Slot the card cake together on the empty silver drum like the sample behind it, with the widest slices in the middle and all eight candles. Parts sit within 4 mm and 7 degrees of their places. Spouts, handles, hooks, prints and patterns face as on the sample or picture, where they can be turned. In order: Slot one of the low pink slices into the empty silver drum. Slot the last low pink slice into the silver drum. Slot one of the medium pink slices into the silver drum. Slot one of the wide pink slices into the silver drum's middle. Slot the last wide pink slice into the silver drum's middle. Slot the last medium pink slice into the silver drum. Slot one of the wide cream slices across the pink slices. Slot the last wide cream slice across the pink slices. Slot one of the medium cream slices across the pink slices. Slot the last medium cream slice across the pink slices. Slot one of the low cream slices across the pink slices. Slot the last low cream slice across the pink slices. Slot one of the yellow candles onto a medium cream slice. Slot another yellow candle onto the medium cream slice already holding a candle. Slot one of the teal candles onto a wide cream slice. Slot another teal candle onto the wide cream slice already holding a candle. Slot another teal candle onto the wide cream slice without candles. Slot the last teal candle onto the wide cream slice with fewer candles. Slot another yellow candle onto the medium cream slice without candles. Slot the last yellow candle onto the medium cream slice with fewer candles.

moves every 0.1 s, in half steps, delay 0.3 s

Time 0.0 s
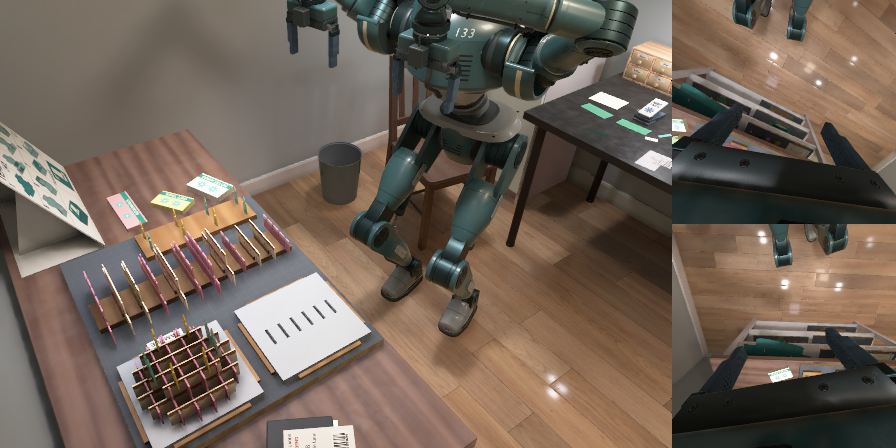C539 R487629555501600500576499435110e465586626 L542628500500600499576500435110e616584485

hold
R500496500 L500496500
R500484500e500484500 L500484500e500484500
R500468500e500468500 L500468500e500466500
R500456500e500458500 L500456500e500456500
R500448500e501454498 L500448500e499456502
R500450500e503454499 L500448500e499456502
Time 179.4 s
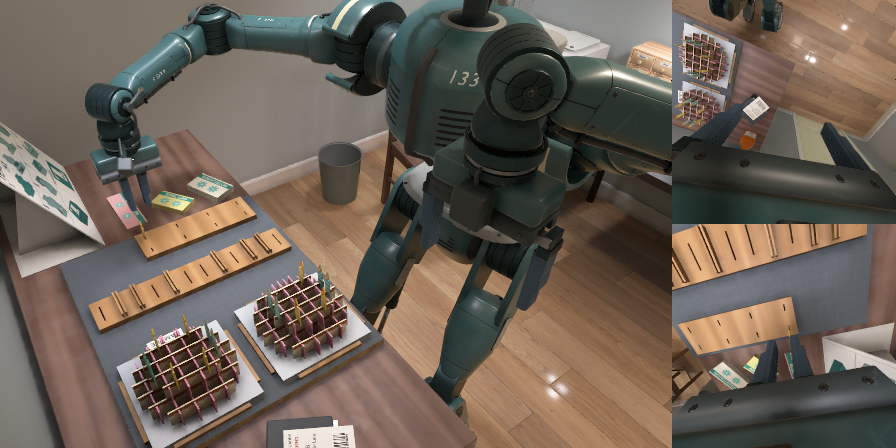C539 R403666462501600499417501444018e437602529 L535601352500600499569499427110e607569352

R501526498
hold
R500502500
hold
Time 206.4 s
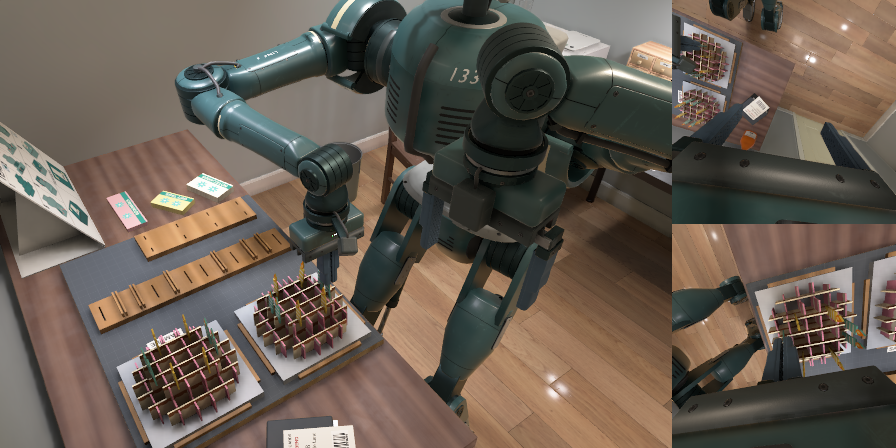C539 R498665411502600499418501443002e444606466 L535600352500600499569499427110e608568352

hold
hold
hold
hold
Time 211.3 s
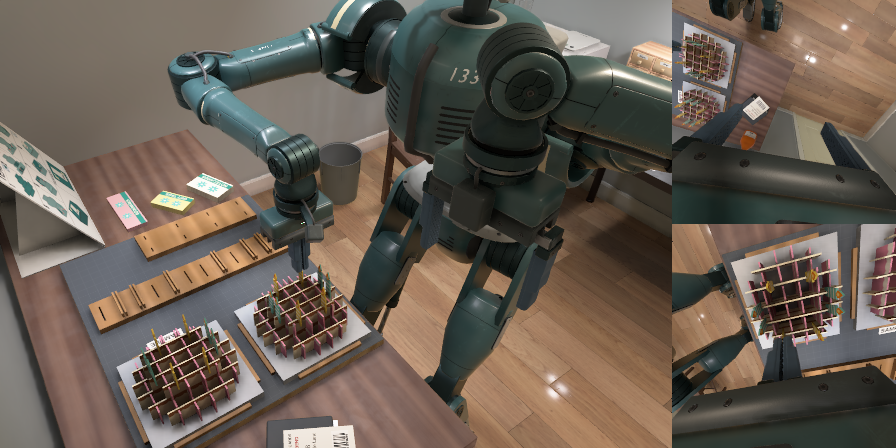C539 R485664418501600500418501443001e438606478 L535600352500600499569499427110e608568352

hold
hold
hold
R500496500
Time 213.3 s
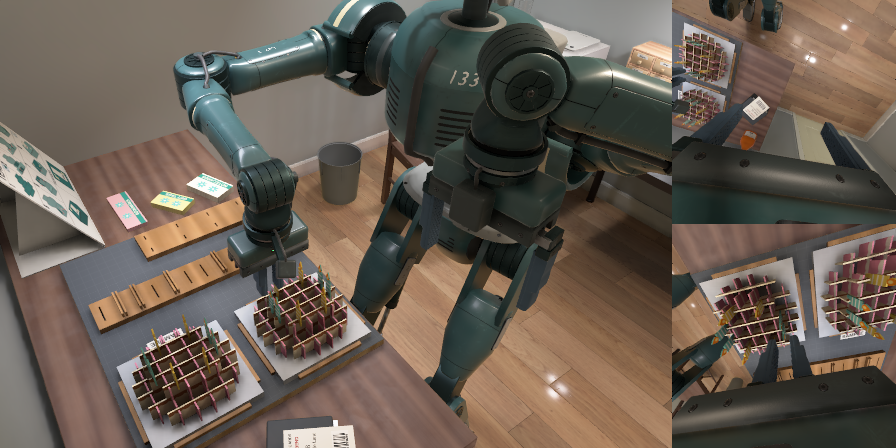C539 R474661402494599511417501444018e444601464 L535601352500600499569499427110e607569352

hold
hold
R500500500500500500497
R500498500500500500496
hold
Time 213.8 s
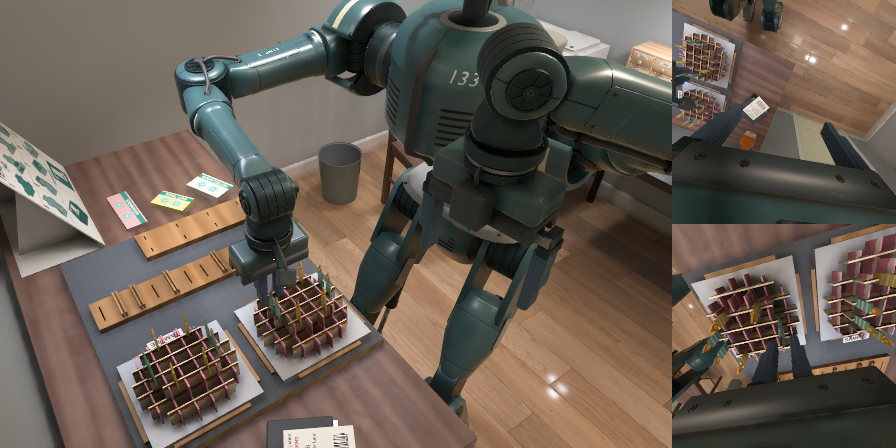C539 R474665403494599510418501443018e444603464 L535600352500600499569499427110e607569352

R500500500500500500497
hold
R500500500500500500497
hold
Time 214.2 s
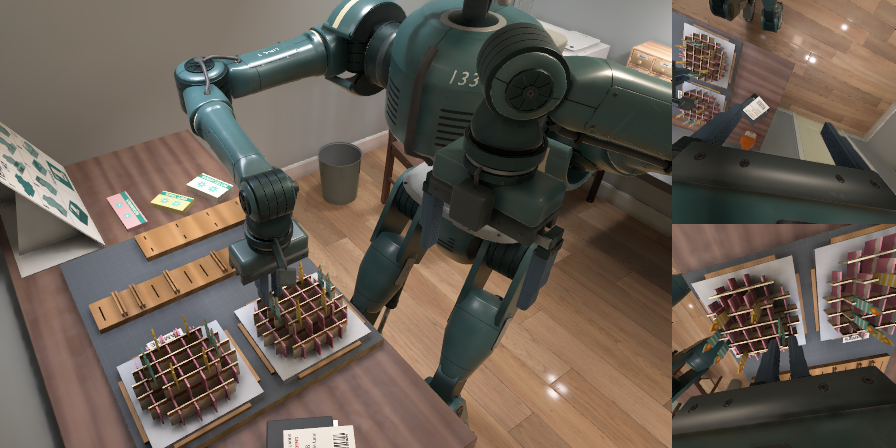C539 R474664403494599510418501443011e444603464 L535600352500600499569499427110e607569352

R500500500500500500497
hold
hold
hold
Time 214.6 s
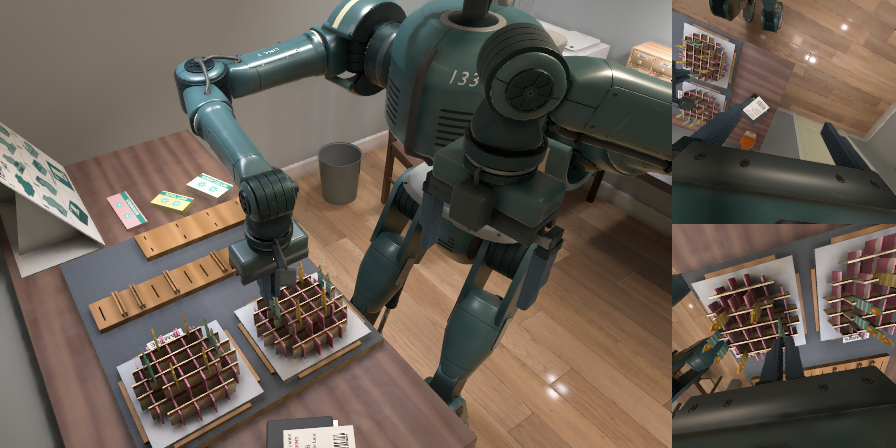C539 R474664403494599510418501443002e444603464 L535600352500600499569499427110e607569352

hold
R500500500500500500509
hold
R500500500498500499500
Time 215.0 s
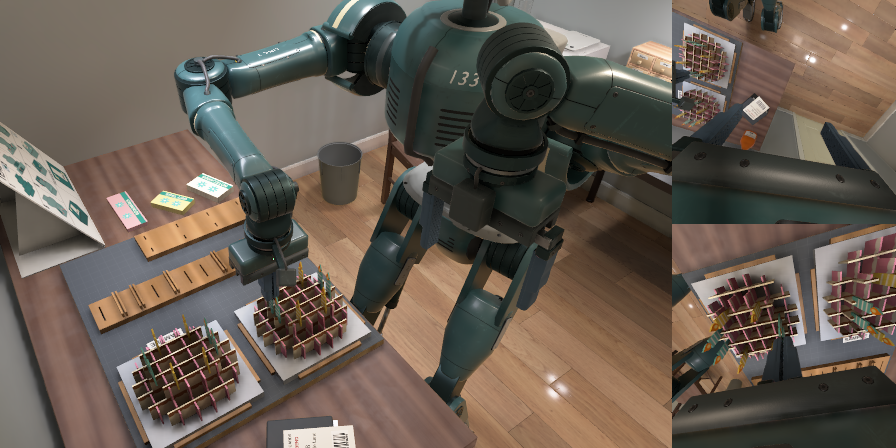C539 R474664403494599510418501443002e444603464 L535600352500600499569499427110e607569352

R499500502
R499500502497500498500
R499500502495500497500
R499500502493500496500
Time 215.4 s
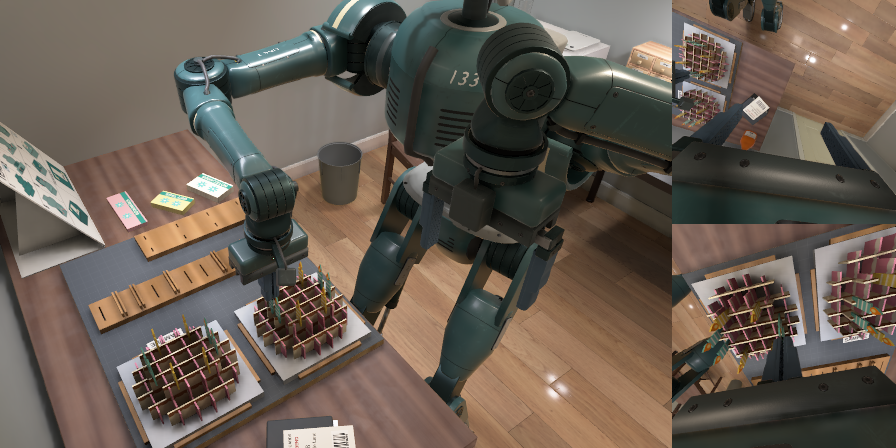C539 R474664403494599510418500443002e444603465 L535600352500600499569499427110e607569352

R498500503493500496500
R499500502493500496500
R499500502493500496500
R499500502495500497500
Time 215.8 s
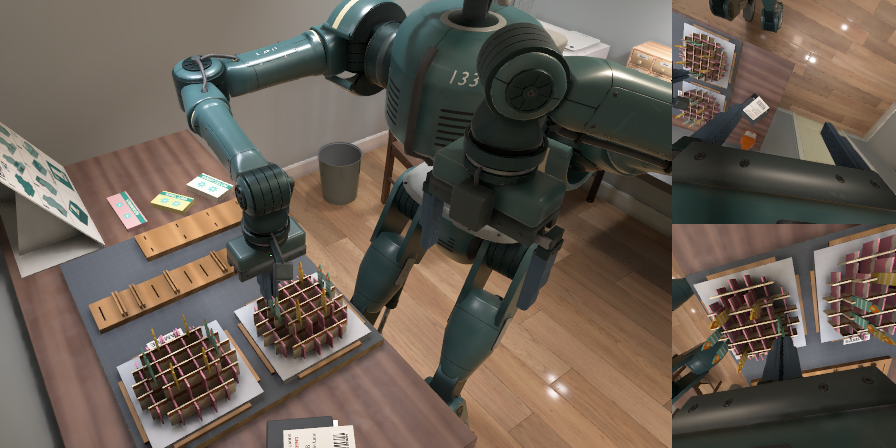C539 R473664403496600506418500443002e443603467 L535600352500600499569499427110e607569352

R499500502497500498500
hold
R500500500498500499500
hold
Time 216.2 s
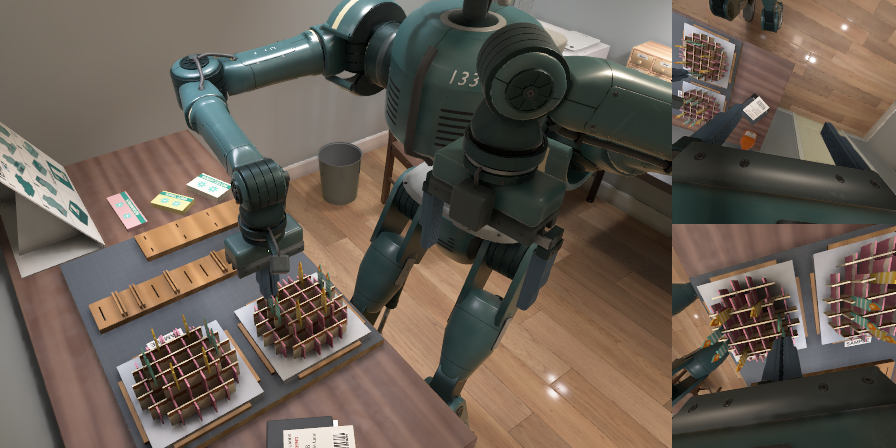C539 R473664403499600502418500443002e441604470 L535600352500600499569499427110e607569352

hold
hold
hold
hold
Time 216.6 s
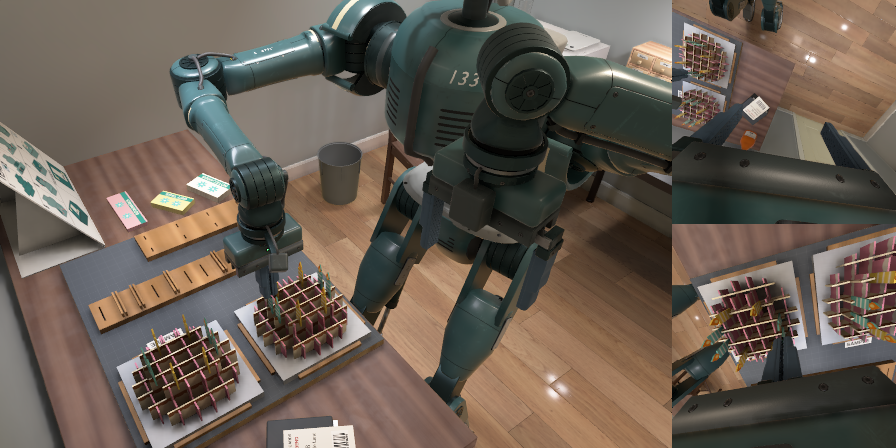C539 R473664403500600501417500444002e441604471 L535600352500600499569499427110e607569352

R500500500500500500538
hold
hold
hold
hold
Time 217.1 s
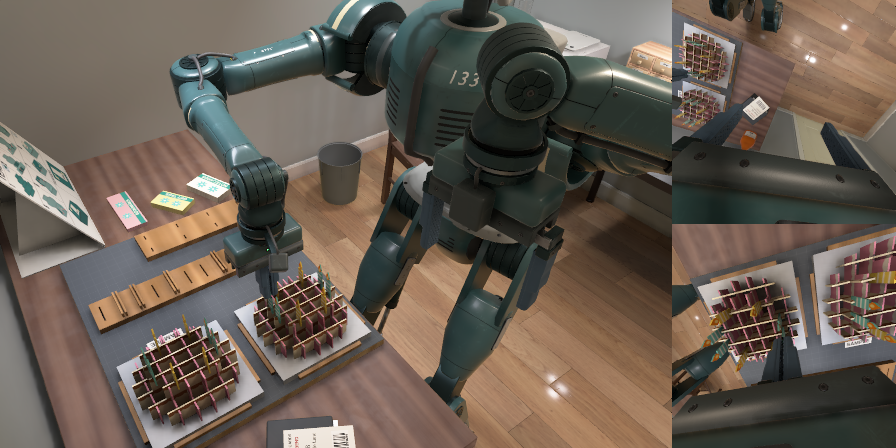C539 R473664403500600501417500444004e441604471 L535600352500600499569499427110e607569352

hold
hold
hold
R500494500
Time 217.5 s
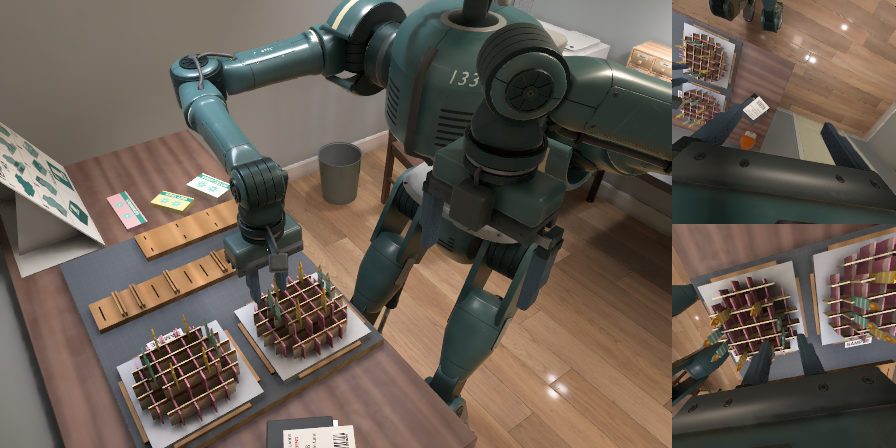C539 R473664403500600501417500444040e441604471 L535600352500600499569499427110e607569352

R500480500
R500462500
R500442500
R506428506
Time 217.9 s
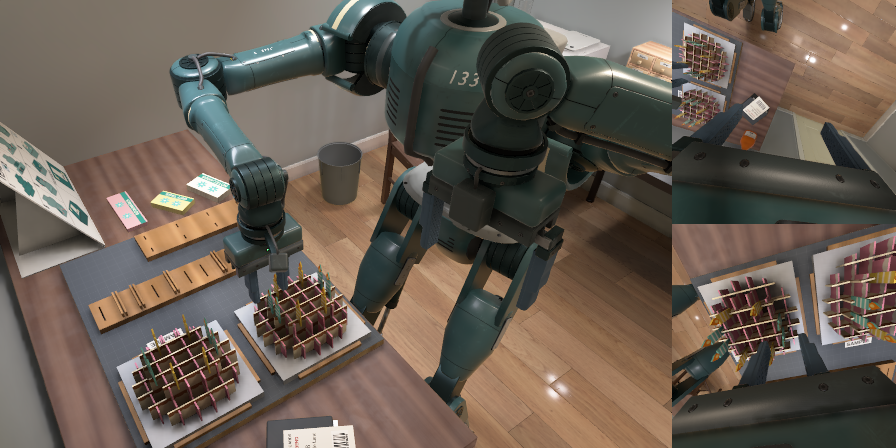C539 R473664403500600501417500444040e441604471 L535600352500600499569499427110e607569352

R516424515
R530430524
R546444535
R550460540
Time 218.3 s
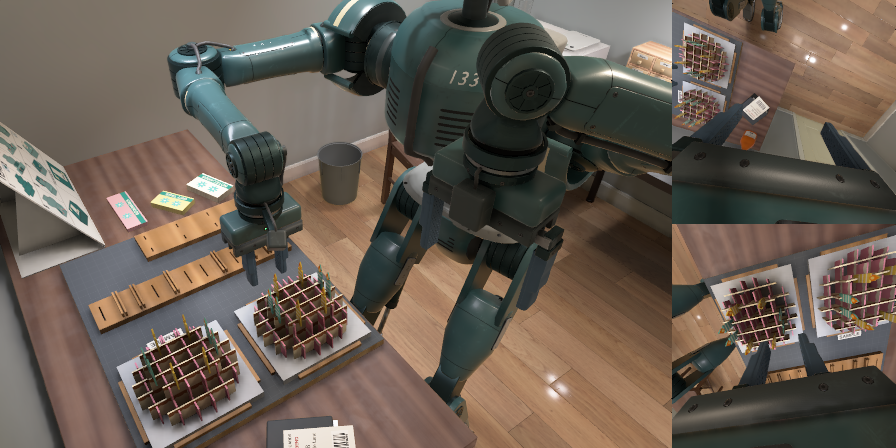C539 R474652404500600500418500443040e440599471 L535601352500600499569499427110e607569352

R542476535
R528488523
hold
R503500502
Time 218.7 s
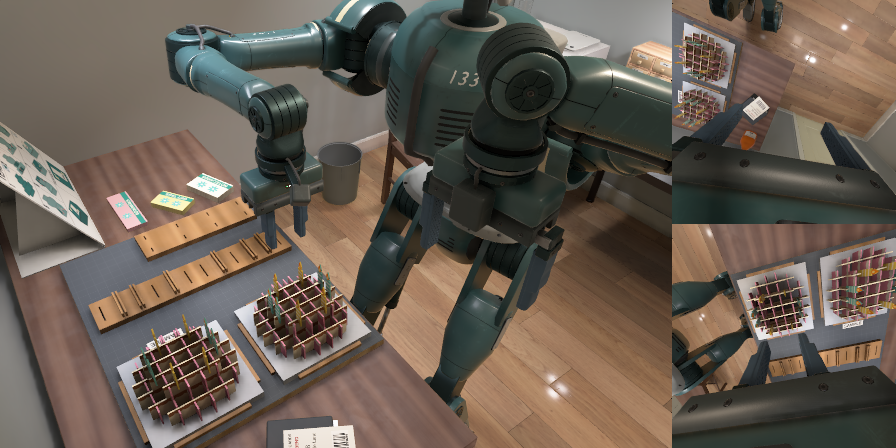C539 R482640411500600500418500443040e440592473 L535600352500600499569499427110e607569352

hold
hold
hold
hold
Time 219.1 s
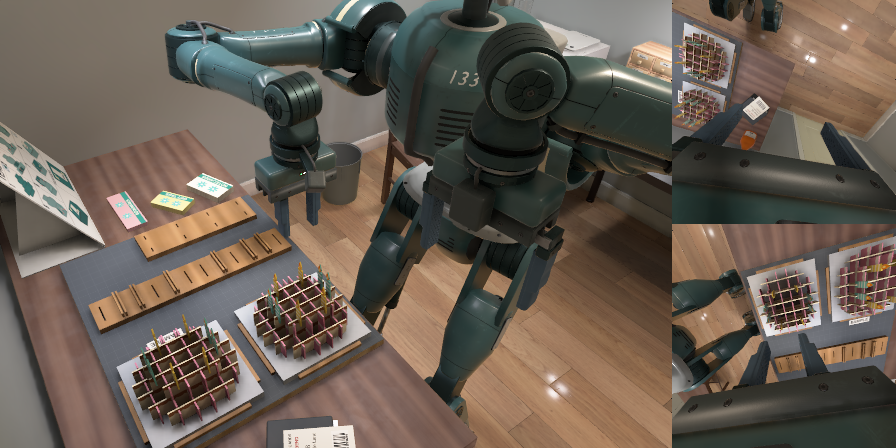C539 R486638414500600500417500444040e440591473 L535600352500600499569499427110e607569352

hold
hold
hold
hold
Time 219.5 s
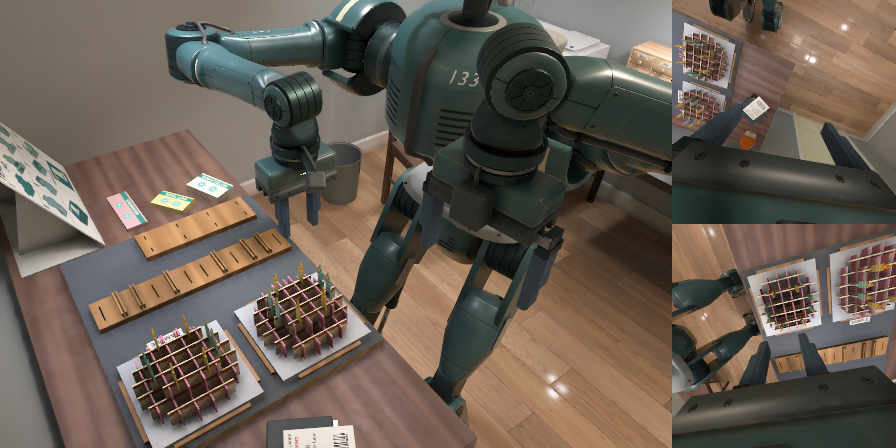C539 R486638414500600501417500444040e440591473 L535600352500600499569499427110e607569352

hold
hold
hold
hold
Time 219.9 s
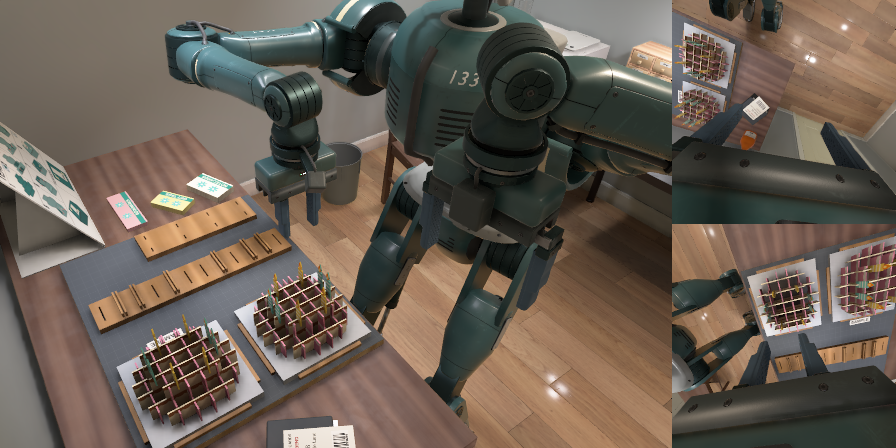C539 R486638414500600501417500444040e440592473 L535600352500600499569499427110e607569352

done
